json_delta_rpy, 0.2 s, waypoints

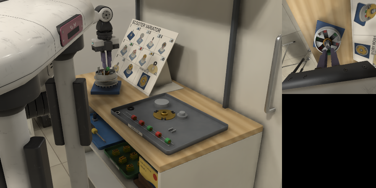R 756 -122 126, 0 -1 -100, 54 -84 1, 13. Base. Camera -541 -380 558, 91 8 -40, 8 -100 -1

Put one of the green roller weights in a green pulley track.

{"arm": {"position": {"x": 0.0, "y": 0.0, "z": -14.0}, "rotation": {"roll": -0.1, "pitch": 0.0, "yaw": 0.0}, "grip": 0.06}}
